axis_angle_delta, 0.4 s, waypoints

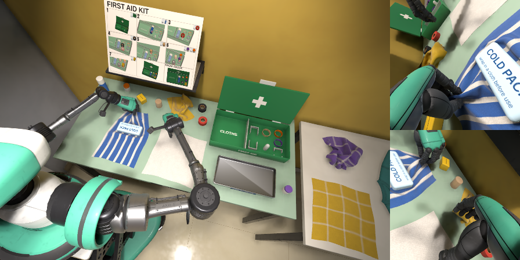R 499 -256 120, 0 0 -100, 87 49 0, 81, tips 15 -1 124, 21 95 126, 4 95 126, -13 96 121, -28 97 106. L 588 -13 46, 23 -2 -97, -7 100 -3, 0, tips 16 -40 123, 25 -50 126, 3 -46 125, -12 -47 122, -27 -49 109. Base. Camera 26 -458 1019, 48 6 -87, 22 -97 5

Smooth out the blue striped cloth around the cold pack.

right position: 0.0 0.0 0.0; gripper: 8.1; thumb: 0.0 0.0 0.0; index: 0.0 -0.1 0.0; middle: 0.0 0.0 0.0; ring: 0.0 0.0 0.0; little: 0.0 0.0 0.0
left position: -2.4 0.1 2.2; rotation: -0.04 -1.00 0.00 8.1; thumb: 0.1 -1.8 -0.7; index: -0.6 1.4 -0.6; middle: 0.1 0.5 -0.3; ring: 0.0 -0.1 0.0; little: 0.0 0.0 0.0
